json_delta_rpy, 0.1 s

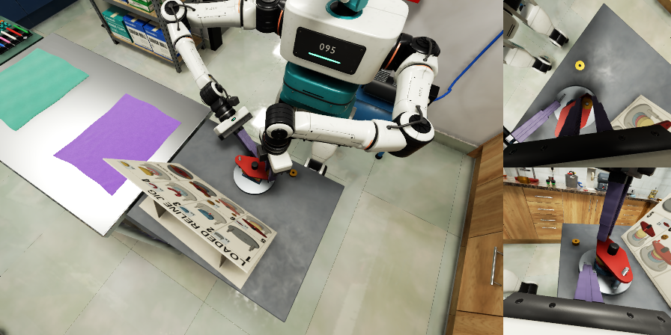R 432 -80 31, 26 80 -54, 95 -31 0, 0. L 494 -4 82, 0 0 -100, 73 69 0, 24. Base. Camera 796 86 736, -40 -21 -89, -46 89 0

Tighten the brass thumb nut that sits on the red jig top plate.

{"left": {"grip": 0.30}}
